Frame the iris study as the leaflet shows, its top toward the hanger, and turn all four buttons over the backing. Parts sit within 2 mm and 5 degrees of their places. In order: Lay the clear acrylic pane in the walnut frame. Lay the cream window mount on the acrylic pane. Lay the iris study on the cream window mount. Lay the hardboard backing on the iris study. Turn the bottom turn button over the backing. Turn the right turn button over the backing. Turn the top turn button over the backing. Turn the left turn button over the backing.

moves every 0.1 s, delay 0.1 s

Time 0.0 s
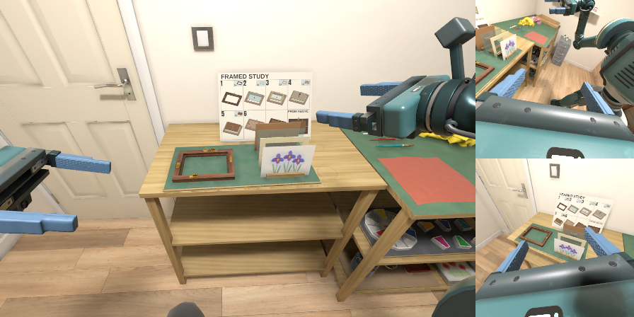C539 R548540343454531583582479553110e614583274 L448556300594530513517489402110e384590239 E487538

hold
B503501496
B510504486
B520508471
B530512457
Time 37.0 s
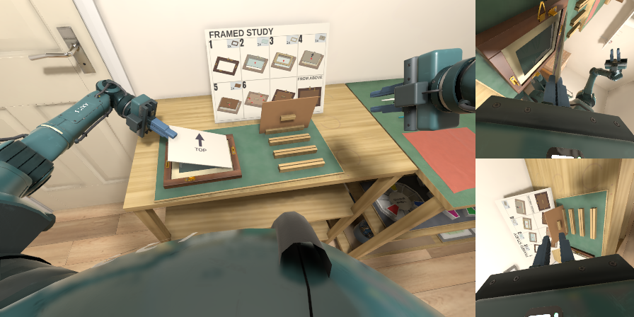C552 R570565339486567573512574434018e629546247 L454604353584535458540409503001e402574302 E513551

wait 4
L500503499
L500505499500501499500
L501506499
L501505499
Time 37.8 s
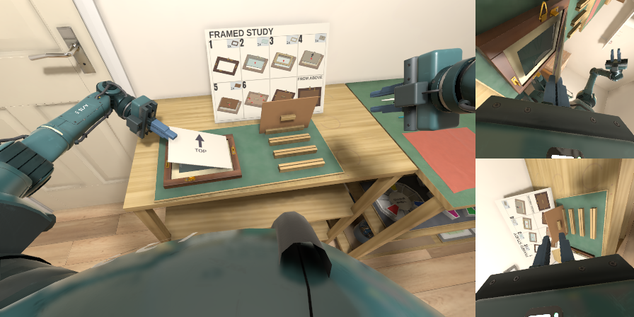C552 R570565339486567573512574434018e629546248 L454605353584535458540408503001e403575302 E513551

L501504498
L501503498499500499500
L501503500498500499500
L501505501497500499500
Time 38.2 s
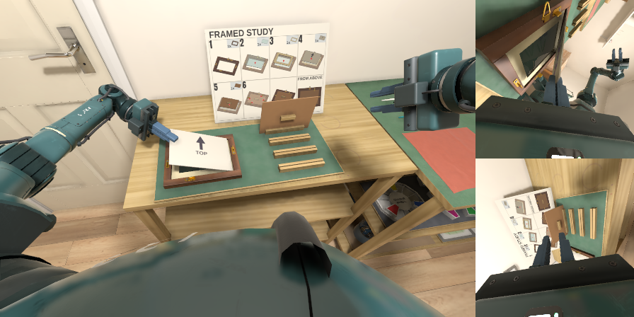C552 R570565339486567573512574434018e629546247 L454606352584534458539408503001e403575302 E513551

L501504501
L500502501498500499500
hold
hold
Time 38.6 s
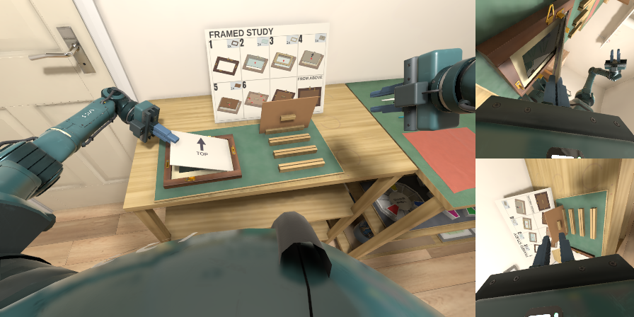C552 R570565339486567573512574434018e629546247 L454608353584532457538408506001e405576303 E513551

hold
L500500500500500500529
hold
hold
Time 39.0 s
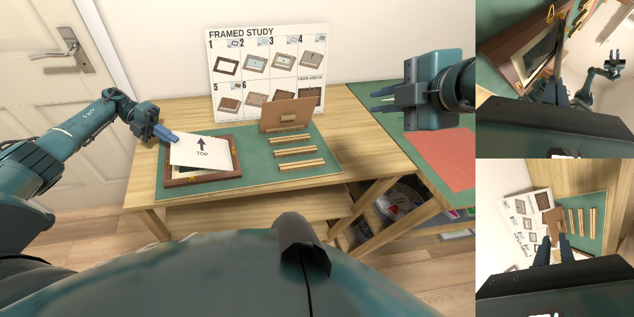C552 R570565339486567573512574434018e629546247 L455608353585531457538408507005e406576303 E513551

hold
hold
hold
L500502500500501503500
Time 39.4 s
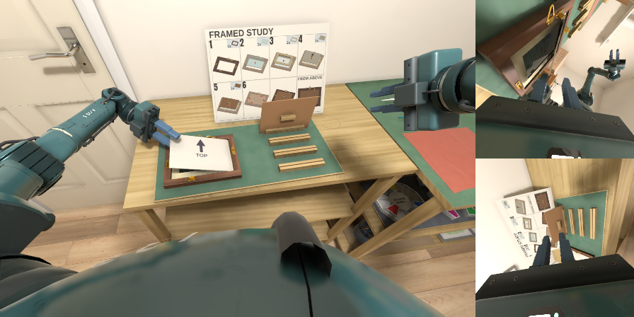C552 R570565339486567573512574434018e629546247 L454608353585531457538408507030e406576303 E513551

L501505501499501508500
L501507501499500512500
L500510500498500516500
L499511500497500518500
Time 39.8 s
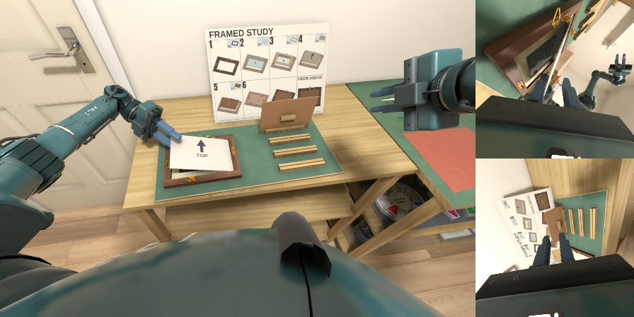C552 R570565339486567573512574434018e629546247 L455610353581539456547412507030e406575304 E513551

L498511501497500518500
L497511500498500518500
L497510500498500517500
L496508499498500513500
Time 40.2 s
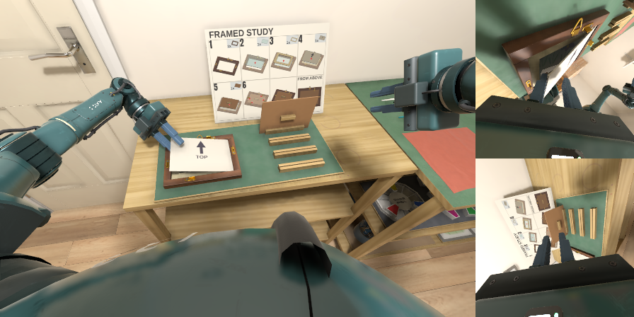C552 R570565339486567573512574434018e629546247 L454615353568557454568428511030e405572306 E513551

L494505499498500508500
L492503499
L491501498500500501500
L491495498
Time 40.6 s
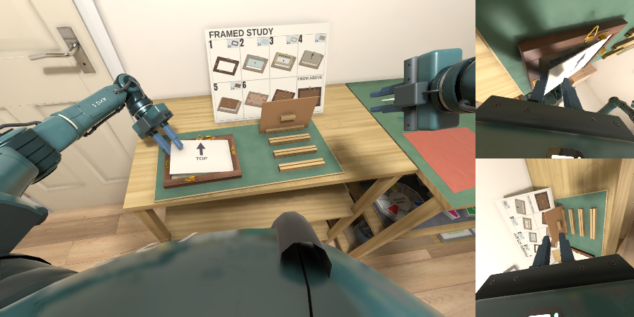C552 R570565339486567573512574434018e629546247 L452617353560564452577438513030e406571306 E513551

L492487499
L496481500501501500500
L501479502504502499500
L508483505508504497500
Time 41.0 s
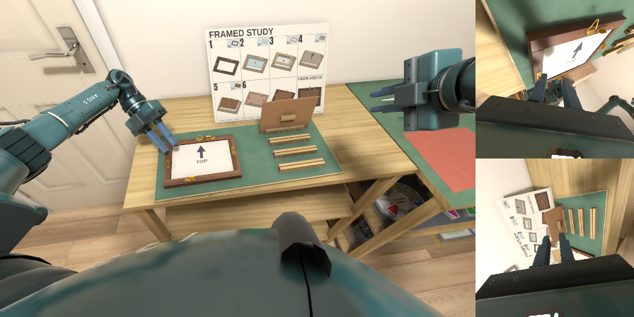C552 R570565339486567573512574434018e629546247 L449613352559565452578438512030e403569305 E513551

L514489508512506496500
L519495509515507496500
L521496510516507495500
L521497510516507495500
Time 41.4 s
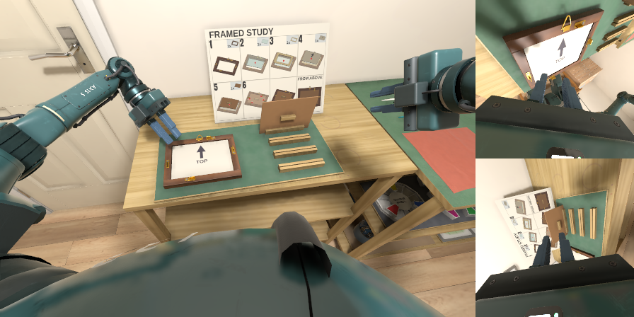C552 R570565339486567573512574434018e629546247 L454607355559570459575434495030e402567306 E513551

L522496510516507495500
L522496510516508495500
L521496511516508495500
L521496511516507495500
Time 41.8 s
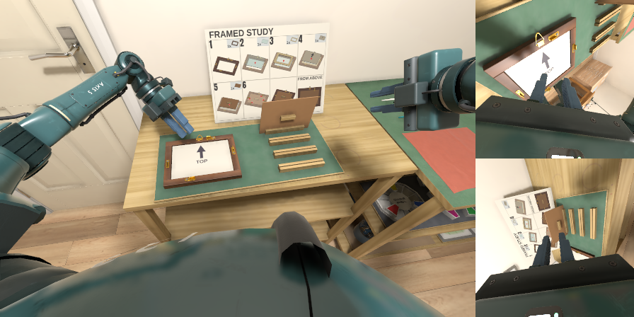C552 R570565339486567573512574434018e629546247 L463606359560574469568433471030e404568306 E513551

L521496510517507495500
L521496510516507495500
L521496510516507495500
L521495510516507495500
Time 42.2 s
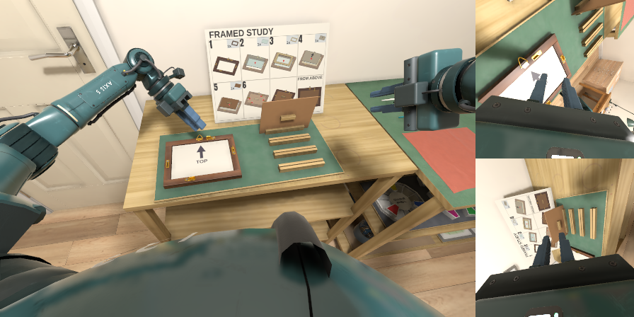C552 R570564339486567573512574434018e629546248 L472604364562576481559438449030e406569307 E513551

L521495510516507495500
L522495510516507495500
L522495510517508495500
L521495510517508495500
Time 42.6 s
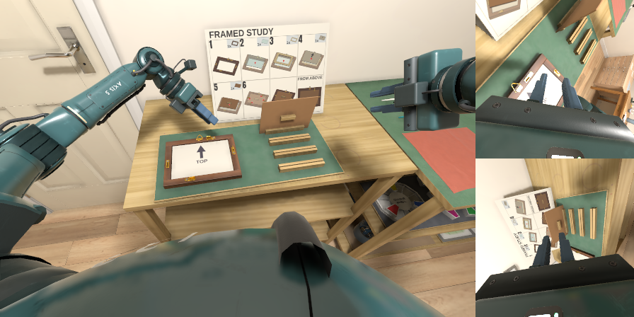C552 R570565339486567573512574434018e629546247 L481602368566574492549449429030e408570308 E513551

L522495510516507495500
L522495510516507495500
L521494510516507495500
L521494510516507495500
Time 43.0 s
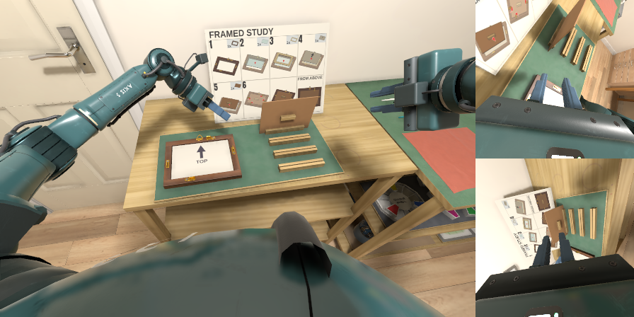C552 R570565339486567573512574434018e629546247 L491600373571570502537465414030e412572309 E513551

L521494509516507495500
L522495509516507496500
L522495509516507496500
L523498509514506496500
